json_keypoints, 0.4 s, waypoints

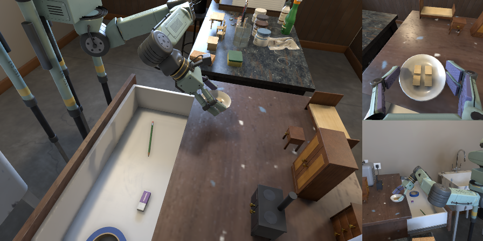R 746 -208 227, 73 19 -66, 26 -97 0, 98. Camera 738 -736 658, -13 68 -72, 97 23 4
{"arm": {"points": [659.2, -231.2, 306.3, 731.2, -150.8, 227.2, 761.8, -265.3, 227.4]}}

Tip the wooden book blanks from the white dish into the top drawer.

{"arm": {"points": [574.9, -294.9, 301.8, 640.0, -211.4, 224.4, 680.3, -309.1, 225.0]}}
